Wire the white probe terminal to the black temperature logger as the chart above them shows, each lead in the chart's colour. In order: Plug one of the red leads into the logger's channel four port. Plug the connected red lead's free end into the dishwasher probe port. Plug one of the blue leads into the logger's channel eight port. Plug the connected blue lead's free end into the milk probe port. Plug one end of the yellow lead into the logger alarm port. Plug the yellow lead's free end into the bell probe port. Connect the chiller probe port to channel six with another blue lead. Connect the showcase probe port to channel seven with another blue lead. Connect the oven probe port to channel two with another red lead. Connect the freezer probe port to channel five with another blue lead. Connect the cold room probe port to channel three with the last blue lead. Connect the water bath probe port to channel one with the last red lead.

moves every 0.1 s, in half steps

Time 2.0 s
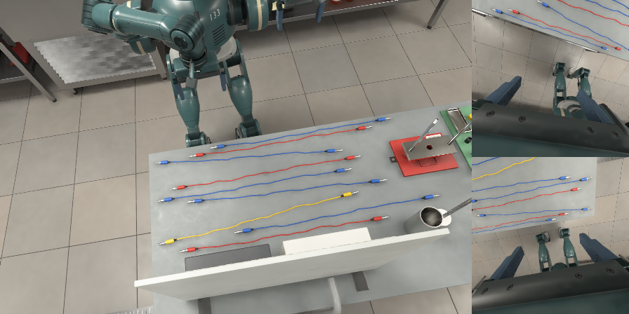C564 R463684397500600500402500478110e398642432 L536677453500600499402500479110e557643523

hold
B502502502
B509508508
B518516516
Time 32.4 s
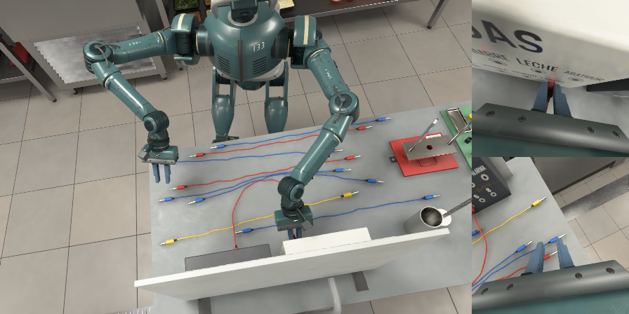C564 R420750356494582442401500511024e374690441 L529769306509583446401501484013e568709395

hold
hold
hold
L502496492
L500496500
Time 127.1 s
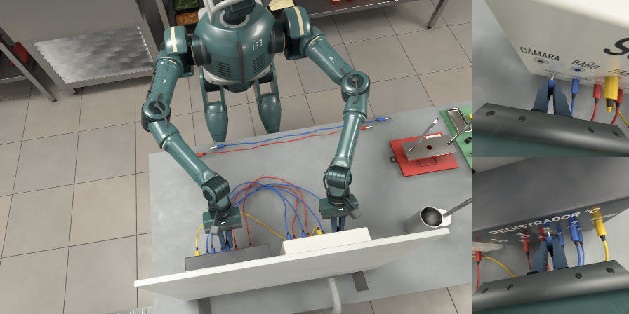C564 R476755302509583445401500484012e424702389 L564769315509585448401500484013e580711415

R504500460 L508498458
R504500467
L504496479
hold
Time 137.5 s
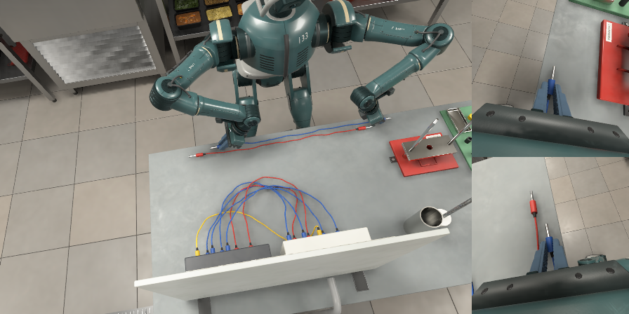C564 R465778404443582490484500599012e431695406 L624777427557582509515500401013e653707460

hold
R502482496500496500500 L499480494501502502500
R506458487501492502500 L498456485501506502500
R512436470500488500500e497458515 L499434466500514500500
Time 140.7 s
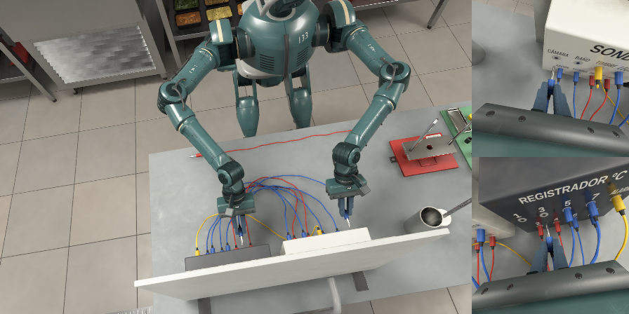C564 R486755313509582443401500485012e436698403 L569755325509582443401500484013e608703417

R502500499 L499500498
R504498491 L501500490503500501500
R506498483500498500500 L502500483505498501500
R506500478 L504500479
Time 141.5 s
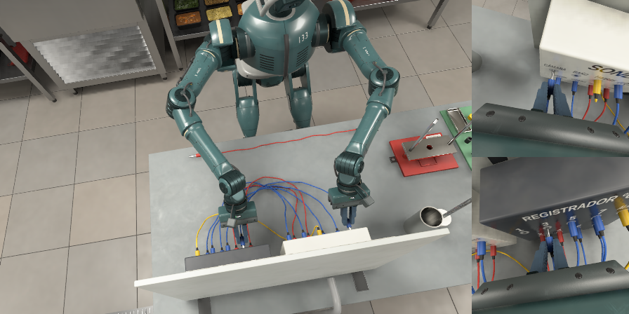C564 R488755305509582444401500484012e443700400 L570755318509584446401500484013e600705415

R506500466 L507500464
R507500461 L508498458
R506500459 L507498457
R506500459 L507498457
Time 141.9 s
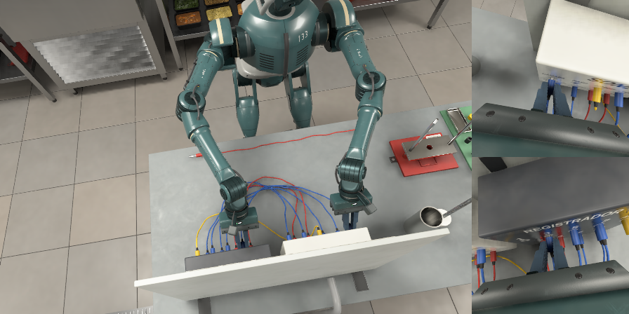C564 R489755301509583445401500484013e450703397 L571755313509585449401500483013e591709413

hold
hold
L505496476
hold
hold
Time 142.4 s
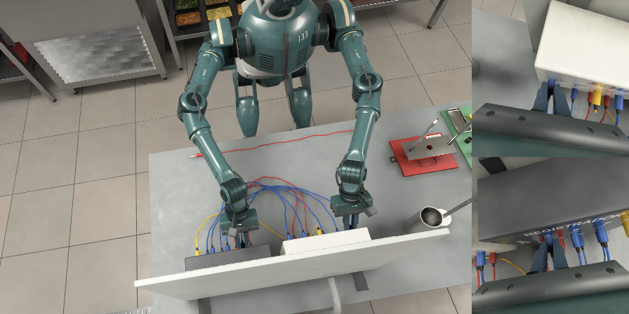C564 R489755301509584446401500484012e451704397 L571755313509586449401500483013e588709412

R503498489 L503496489
R502498499 L500498500
R501498502 L501496502
L501496502
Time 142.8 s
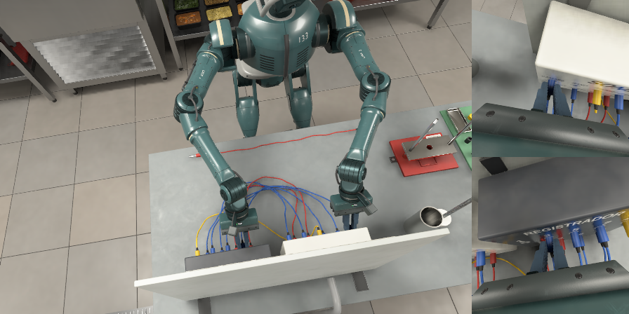C564 R489756301509582444401500484012e448703397 L571756313509584446401500484013e594708413

hold
hold
R500498500498500501512 L500496500499500498512
hold
R500498500
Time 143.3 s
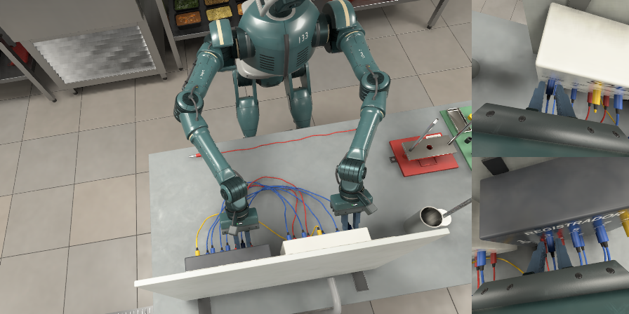C564 R489755301509582443401500484025e448702398 L571755313509584446401500484025e594708413

hold
R498498501 L501498502
R498486513 L499486514
R495472526500502500500e474468515 L498474529500498500500
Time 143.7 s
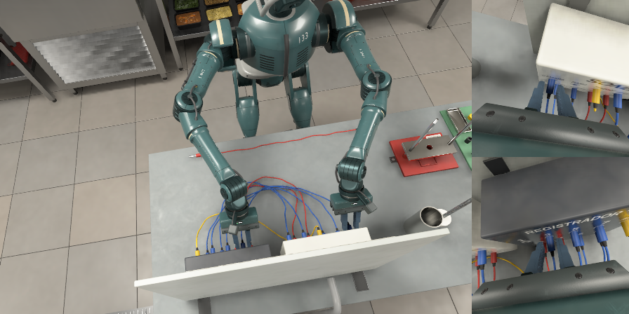C564 R489754302509582443401500484024e447702398 L571754314509584446401500484025e595706413

R484464549499512498500 L506466550498490501500
R474466566501522497500 L515466570498478501500
R465474574502532499500 L527474582498470501500e564450530
R462484573501536502500 L532484586498464501500
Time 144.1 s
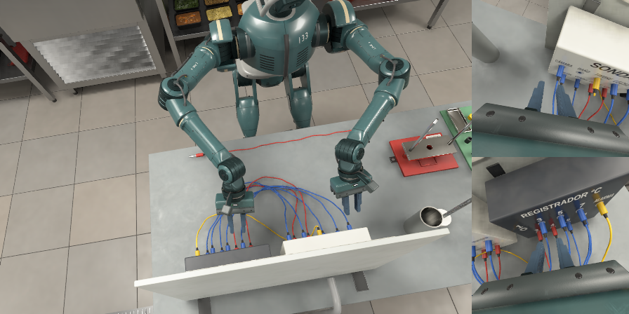C564 R484747314501582442400501498024e437692404 L573747327516583446404500471025e608698418

R462492573501538502500 L534494585500462500500
R460498574500540500500 L532498586500462500500
R462504573500540500500 L531504584499462498500
R463510575502540499500 L529508585499460498500
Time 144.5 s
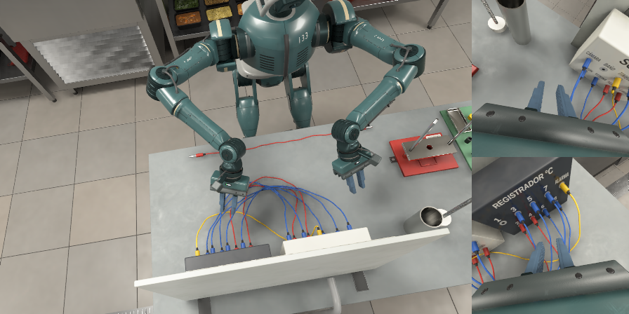C564 R476747330485581444403500526024e430687410 L580746345530582451415499447025e617692424

R465516574502540499500 L528516583502460499500
R465520574501540502500e478508513 L525520583503462501500
R467522575501540502500e480514509 L525524585503462501500
R467524575502540499500e482512508 L525526585502460499500
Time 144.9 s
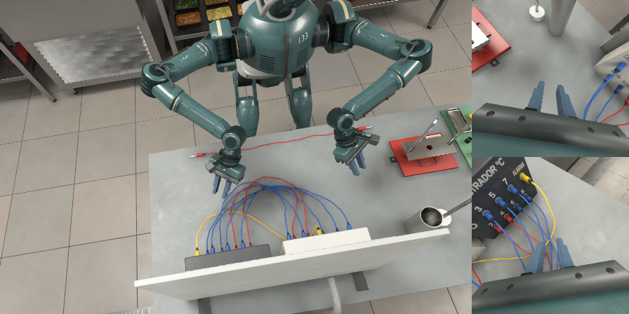C564 R468750345470582451415500552024e424688414 L585750363542582461433499426025e622691428

R467524575502540499500e484504509 L524524584502460499500
R466524576501540502500 L524524584502460499500
R468524577501540502500 L524524584502462499500
R468524577500540500500 L523524586502462499500
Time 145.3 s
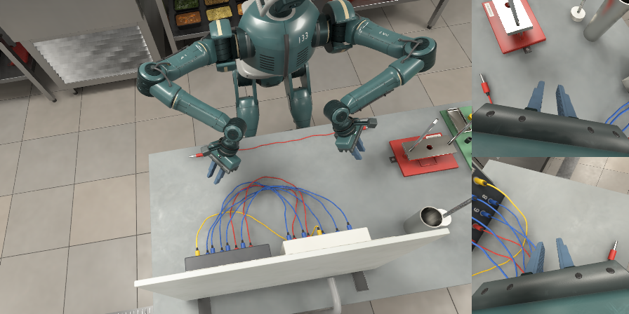C564 R461755361458582461433500574024e421689416 L590755380552582474456499410025e626692430

R468524577500538500500 L522524585500462500500
R468524577500538500500 L520524586501460502500e513494513
R470522576503538501500 L522524585503460501500e508484514
R470524576503540501500 L520522586502462499500e513494513
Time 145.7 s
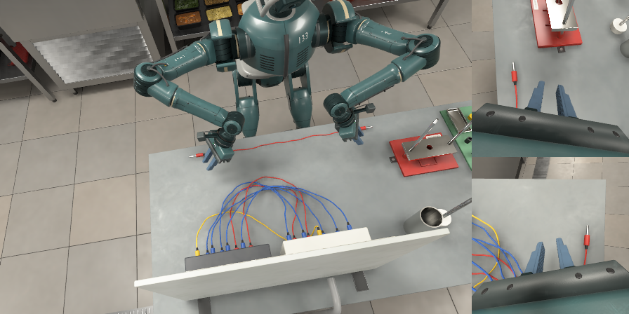C564 R455760377449582474456500590024e417692418 L595760398556582489483499402025e629691433

R470524576500540500500 L520524586502462499500e520508514
R472522575500538500500 L520524581500462500500e524512516
R476518565500532500500 L516518571500468500500
R481514551501526502500e485508511 L512514556502476499500
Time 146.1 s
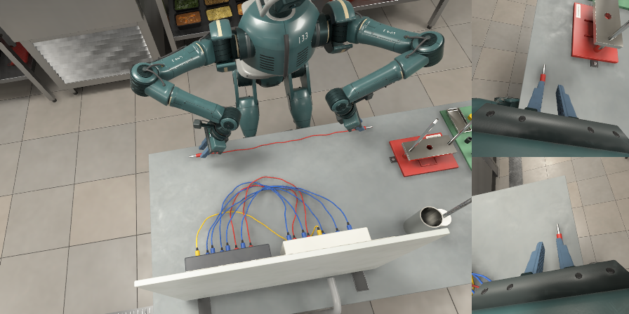C564 R449765392444582488481501598024e413695421 L599765414557582504508499400025e634693436

R489510529e494500506 L507508531503486501500
R496504509502504499500
hold
hold
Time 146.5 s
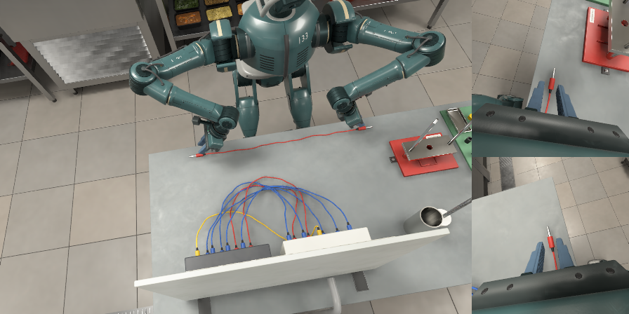C564 R447766396443582493487500599024e412695422 L600766418557582508514500401025e635694437

R492530498500498500500 L513530495
R485558495500496500500 L524558490
R485562495 L522562494500500500500
R492544498 L511544498
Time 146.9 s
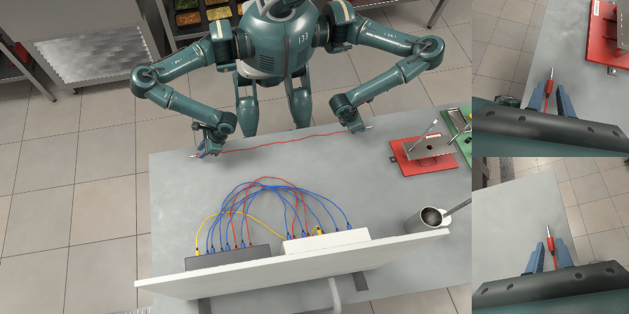C564 R445775395443582492486500599024e411699421 L603775417557582509514500401025e636699437

R496524500 L503524501
hold
L500502500
hold
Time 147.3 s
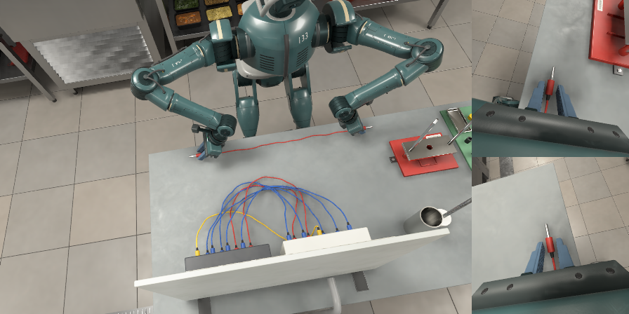C564 R445778395443582492485500599024e411700421 L604777417557582508514500401025e636701436

R500502500500500500476 L500502500500500500476
hold
hold
hold
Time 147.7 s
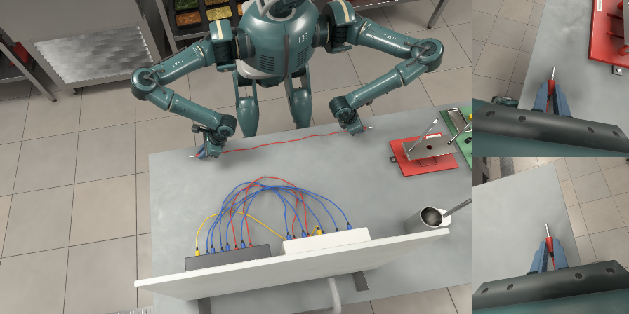C564 R445778395443582491485501599012e412700421 L604777417557582508515499401012e636701436

hold
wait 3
R507482500501494502500 L492480498501506502500
R516458495501486502500 L483458491501514502500
R531440477500476500500 L473442470500524500500
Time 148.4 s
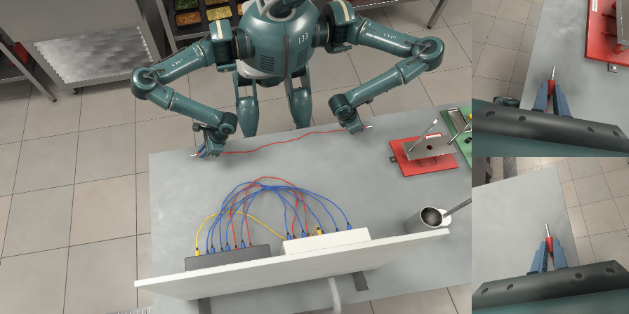C564 R446774394443582489481500598012e412699421 L602773416557582505510500400012e636698437

R540442458500468500500 L465442449500532500500
R544458437500462500500 L462458427500538500500e464468477
R543476426500462500500 L464476415500540500500e461478474
R543484419500460500500 L462486408500540500500e464484475
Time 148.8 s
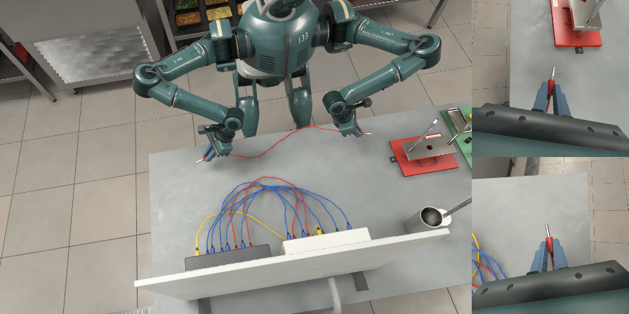C564 R455764383448582475457500590012e417693418 L594764403557582491484500401012e629692432

R544486421500460500500 L462486408498540501500
R544486421499460498500 L462486408498540501500
R542486422499460498500 L462486408498540501500
R544486421499460498500 L461486409498540501500
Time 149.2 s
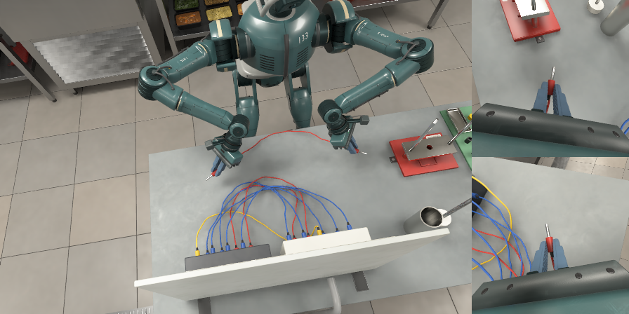C564 R464762366457582461433500574012e422692414 L587761383552582475457500410012e622691428

R545486423500460500500 L461486409498540501500
R545486423500460500500 L462488411500540500500
R545486423499460498500 L461488409500540500500
R545486423499460498500 L459486410499540503500
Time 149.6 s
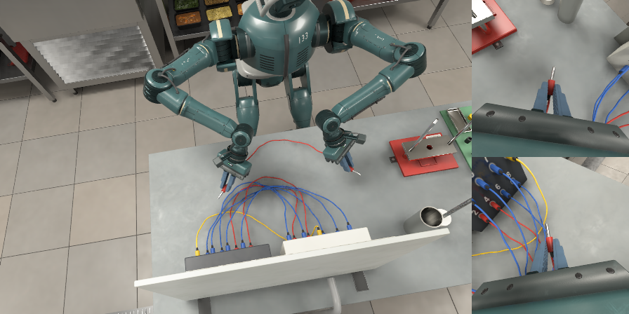C564 R474758350470582451414500552012e427691410 L578758365543582462433501426012e616692424

R546488424500460500500 L459486410499540503500
R546486424498462501500 L460486412498540501500
R546486424497460499500e528500484 L460486412498540501500
R544488425499460498500 L458488413498540501500
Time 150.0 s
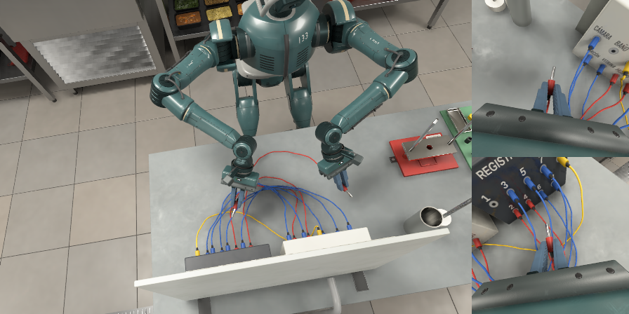C564 R484756334485582444403500525012e433692407 L570755346529582452415500448012e610694420

R546488429500460500500 L459490415498540501500
R548494432500462500500 L457496419500540500500
R549502437500462500500 L455502424498538501500
R542508450499468498500 L461508442498532501500
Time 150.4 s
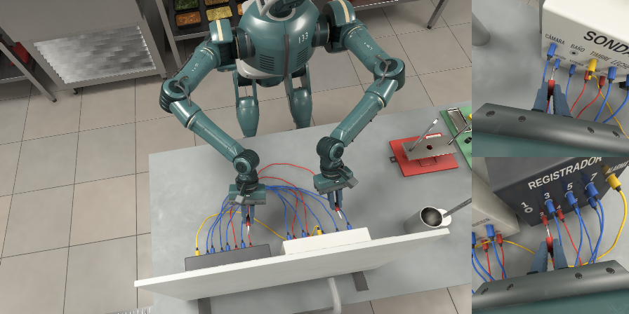C564 R494754320501582442400500497012e440695402 L561754329515583446403500474012e601699416

R534508464499474498500 L470508457498524501500
R521504481 L484504477
R506502494500494500500
R500500500 L500500500500500500500
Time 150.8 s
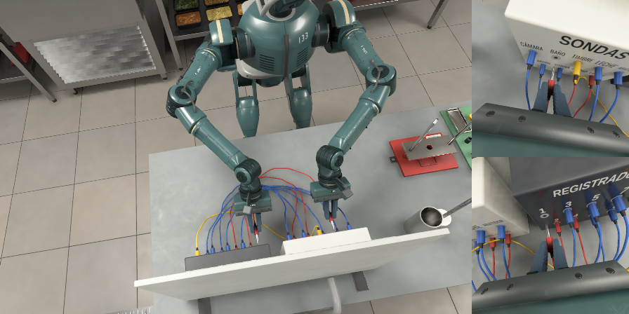C564 R499755314509581443401500485012e443698400 L557755323509582444401500484012e597702414

hold
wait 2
L500500500
hold
L499500498e501516497
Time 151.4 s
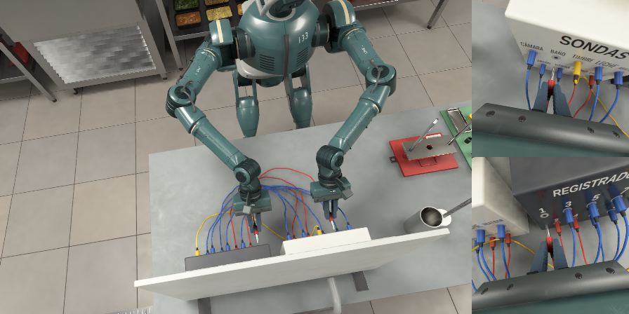C564 R498756315509582443401500485012e443698400 L557755323509582444401500484012e597702414

L497500499e509536499
Le511550498
L500498500e505550497
L499498498500502500500e502550496
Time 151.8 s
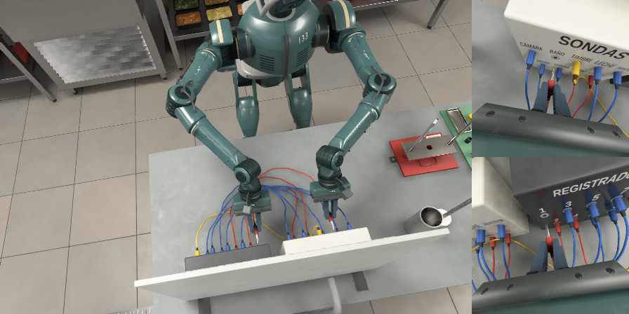C564 R498756315509582443401500485012e443698400 L557755323509583444401500484012e598711414

Re498500501 Le497550499
Le494552501
L498500501e489552502
Le485550502
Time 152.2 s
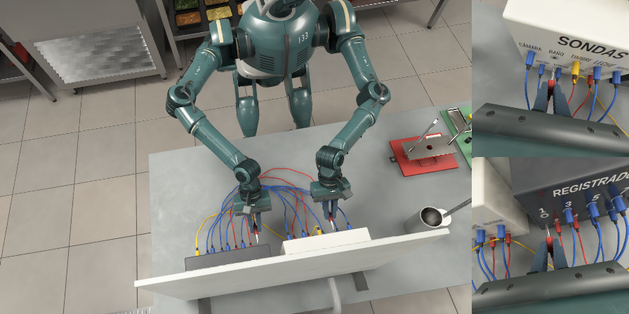C564 R498756315509582443401500485012e443698400 L557755323508583444401499485012e597721414

L499498498497500499500e483546503
Le479544503
L499498498e474542504
Le470540504
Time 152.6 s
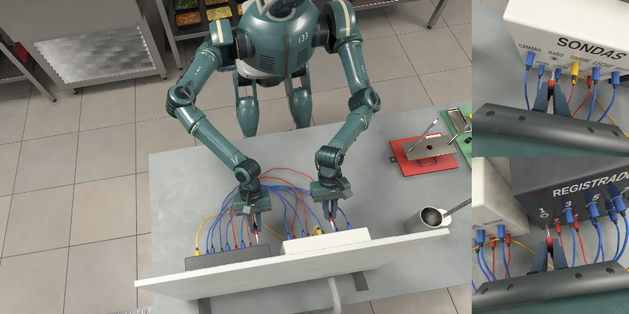C564 R498756315509582443401500485012e443698400 L557755323508582444401499485012e593731414

L500498500e466538506
Le462536506
R502500496 L500498496500498500500e467520503
R503500489502500499500 L503498485
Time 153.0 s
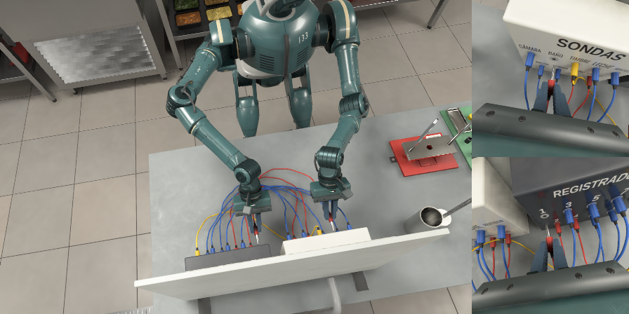C564 R499755314509582443401500485012e443698400 L557755323508583445401499485012e586738415

R503500482503500501500 L506496478500498500500
R503500477 L505496476
R505500476 L504498475
R504498475 L503500473
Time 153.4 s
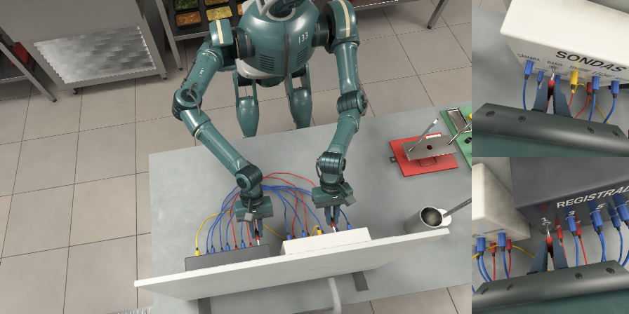C564 R499755310509582444401500485012e448700398 L558755319508584446401500484012e583733414

R503498470 L505498465
R505502462 L508498451
R507502461 L510498443
R505502462 L510500443
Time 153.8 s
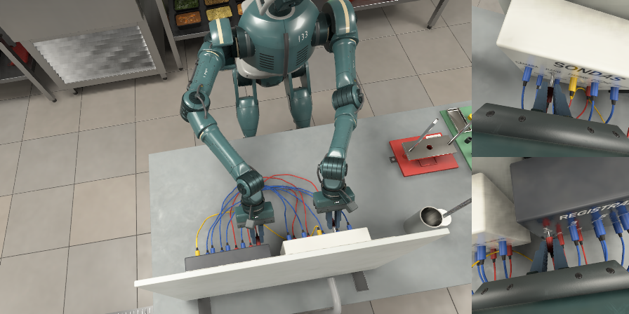C564 R500755305508583445401500485012e454703397 L558754315508585448401500484014e577724413

R506502459 L510504446
R506500459 L510506457490500499500e445428505
Le464450505
hold
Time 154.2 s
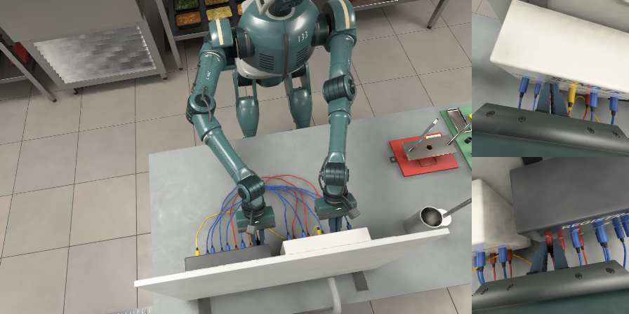C564 R500755302508584446401500485012e458704396 L558755311508584447401500484005e567711413

L507500484
hold
hold
R501498490
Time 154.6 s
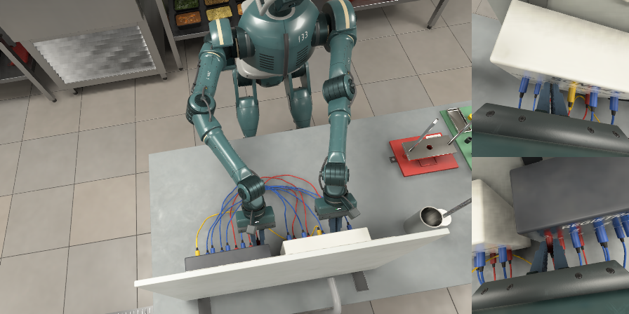C564 R500755302508584446401500485012e458704396 L558755311508584447401500484005e567711413

R499498498
R501498502
hold
hold
